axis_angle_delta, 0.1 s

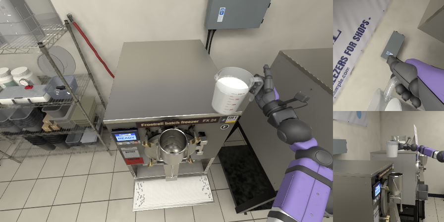R 701 -330 1569, 69 69 20, 72 -68 -11, 0, tips 53 100 78, 20 30 63, 5 30 66, -11 27 59, -29 47 80. Base. Head -5 48. Camera 278 -7 1875, 67 -6 -74, -9 -100 0

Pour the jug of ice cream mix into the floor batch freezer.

position: 0.1 0.0 0.3; rotation: 0.93 0.38 0.01 0.9; thumb: 0.0 0.0 0.0; index: 0.1 0.2 -0.3; middle: 0.0 0.0 -0.4; ring: 0.0 0.1 -0.4; little: 0.0 -0.1 -0.1
base: -3.9 0.0 0.0
head: 0.0 0.1
